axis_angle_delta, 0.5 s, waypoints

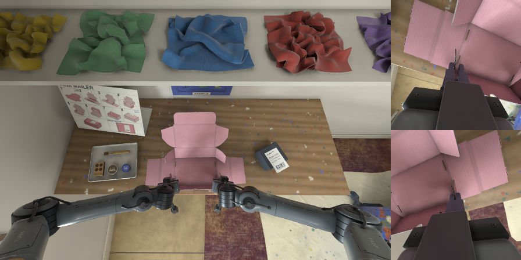R 275 -124 72, 33 0 -94, -15 -99 -6, 2. L 269 121 71, 33 0 -94, 18 -98 6, 11. Base. Camera 216 0 937, 36 0 -93, 0 -100 0

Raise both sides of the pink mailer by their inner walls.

right position: -0.1 0.0 -0.1; rotation: 0.13 0.48 0.87 0.2; gripper: 3.1
left position: 0.0 0.0 0.0; rotation: 0.27 0.73 -0.63 0.2; gripper: 3.0
base: 0.0 0.0 0.0
